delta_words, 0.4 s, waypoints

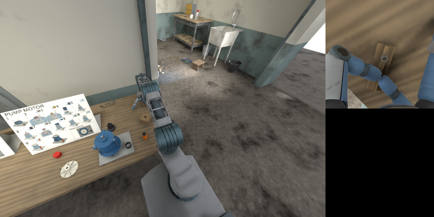R -172 730 732, 0 100 0, -63 0 78, 2, tips 0 -10 127, 120 0 141, 0 11 127, -116 0 145. Base. Camera 733, 0 74 67, 100 0 0

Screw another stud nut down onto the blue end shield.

R up 3 close 2t500502498i502500499m500496497r497500498 B500500500
